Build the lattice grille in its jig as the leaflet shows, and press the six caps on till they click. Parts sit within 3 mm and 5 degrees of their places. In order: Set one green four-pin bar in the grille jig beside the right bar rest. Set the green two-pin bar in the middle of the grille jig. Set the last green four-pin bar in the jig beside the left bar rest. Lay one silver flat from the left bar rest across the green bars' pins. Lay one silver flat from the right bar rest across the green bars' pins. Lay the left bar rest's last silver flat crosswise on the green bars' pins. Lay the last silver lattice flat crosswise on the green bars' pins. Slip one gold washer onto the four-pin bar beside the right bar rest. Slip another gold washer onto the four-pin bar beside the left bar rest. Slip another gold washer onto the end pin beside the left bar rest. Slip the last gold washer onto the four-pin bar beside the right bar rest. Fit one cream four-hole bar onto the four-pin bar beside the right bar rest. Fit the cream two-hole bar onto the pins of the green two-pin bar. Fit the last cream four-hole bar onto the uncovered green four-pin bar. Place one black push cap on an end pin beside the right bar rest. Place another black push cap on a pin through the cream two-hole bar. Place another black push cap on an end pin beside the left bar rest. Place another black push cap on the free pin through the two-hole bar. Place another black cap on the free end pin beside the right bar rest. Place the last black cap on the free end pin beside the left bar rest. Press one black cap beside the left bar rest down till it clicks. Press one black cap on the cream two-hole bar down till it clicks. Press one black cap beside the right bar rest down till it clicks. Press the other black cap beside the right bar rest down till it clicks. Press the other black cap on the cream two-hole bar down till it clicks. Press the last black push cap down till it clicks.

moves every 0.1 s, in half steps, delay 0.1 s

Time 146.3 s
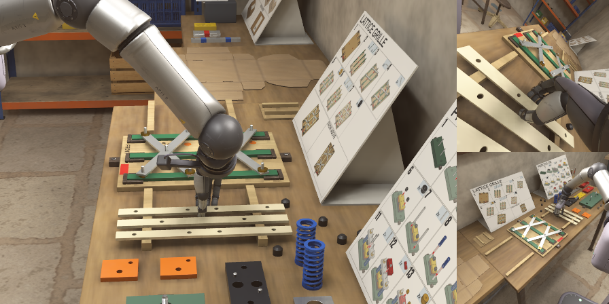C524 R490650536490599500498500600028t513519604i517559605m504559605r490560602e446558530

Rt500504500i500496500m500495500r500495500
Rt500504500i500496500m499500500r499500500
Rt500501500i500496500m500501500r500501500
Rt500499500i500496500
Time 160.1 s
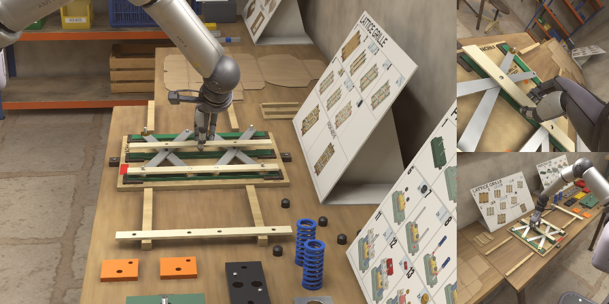C524 R488645598489599499489500599017t514524605i518553606m504553606r490553602e450547560

hold
hold
R496496501
hold
hold
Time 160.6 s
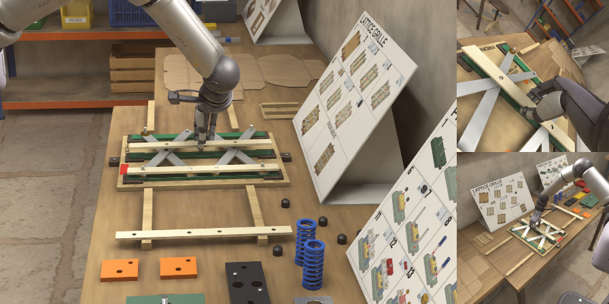C524 R488645598489599499489500599017t513524605i518553606m504553606r490553602e450547560

hold
R499506501
R499514501500502500500t499516495i499491497m500496498r500498499
R499514501t500506498i500497499m500498499r500499500
Rt500499500i500501500m500501500r500501500
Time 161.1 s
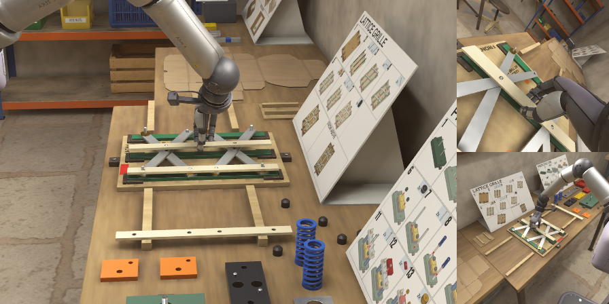C524 R488646598489599499490500599017t513524605i518553606m504553606r490553602e451548560

R497502500t500498500i500502500m500502500r500502500
R497498500t500497500i500503500m500503500r500504500
Rt500496500i500504500m500504500r500505500
Ri500505500m500505500r500505500
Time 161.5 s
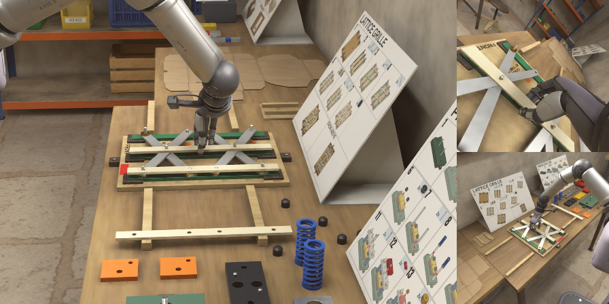C524 R488647598489599499490500600022t513521605i518555606m504556606r490556603e451549560

Rt499499500m500503500
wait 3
Ri500499500
hold
hold
R499486501
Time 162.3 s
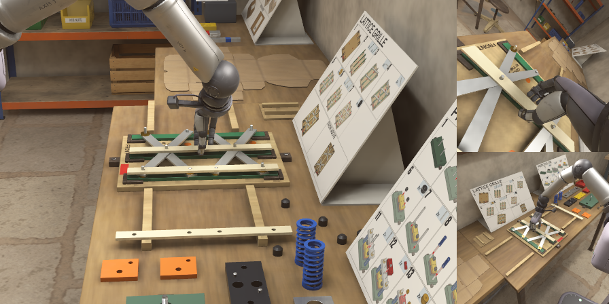C524 R488647598489599499490500600028t513519605i518560606m504560606r490561603e451549560

R499472499
R498452486
R499444466
R501452429500502500500
